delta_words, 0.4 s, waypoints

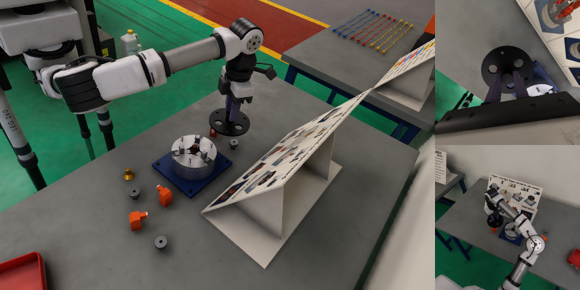R 98 505 632, 0 100 0, 32 0 -95, 25. Base. Camera 1467, 8 71 70, 99 -12 0

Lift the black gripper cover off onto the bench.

R right 61 down 33 away 69 tipaway 0 close 12 B500500500
